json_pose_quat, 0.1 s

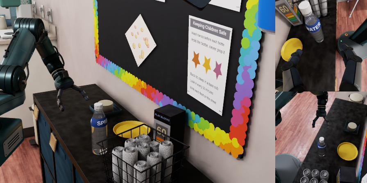R 472 -164 179, -46 -57 -69, -68 72 -15, 95, tips 0 -55 122, 10 55 123, -10 55 123. Camera -707 -556 709, 93 10 -36, 12 -99 1
{"arm": {"position": [0.472, -0.164, 0.179], "rotation": [0.338, 0.311, -0.864, 0.206], "gripper": 0.095, "thumb": [0.000, -0.055, 0.122], "index": [0.010, 0.055, 0.123], "middle": [-0.010, 0.055, 0.123]}}

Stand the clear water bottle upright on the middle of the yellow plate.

{"arm": {"position": [0.469, -0.166, 0.167], "rotation": [0.387, 0.342, -0.823, 0.236], "gripper": 0.096, "index": [0.010, 0.054, 0.123], "middle": [-0.010, 0.054, 0.123]}}
